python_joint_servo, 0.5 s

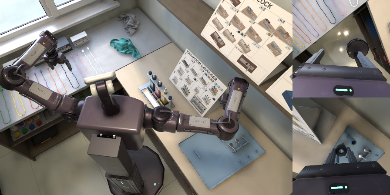R joints 80 97 -86 83 -82 0 90, 336 -627 962, 3 -4 -100, -24 -97 3, 35. L joints -2 136 2 104 -75 44 111, 399 441 1180, 0 0 -100, 0 -100 0, 110. Torso joints 767. Base. Camera -359 -270 2190, 50 12 -86, 13 -99 -6
right.servo_j([1.395, 1.697, -1.492, 1.451, -1.432, 0.001, 1.565])
right.gripper.move(0.035)
left.servo_j([-0.030, 2.367, 0.028, 1.813, -1.316, 0.764, 1.941])
left.gripper.move(0.110)
torso.move(0.767)
base.move(0.000, 0.000, 0.000)

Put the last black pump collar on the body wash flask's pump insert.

right.servo_j([1.341, 1.693, -1.407, 1.688, -1.459, -0.021, 0.834])
right.gripper.move(0.025)
left.servo_j([-0.029, 2.366, 0.028, 1.814, -1.316, 0.763, 1.941])
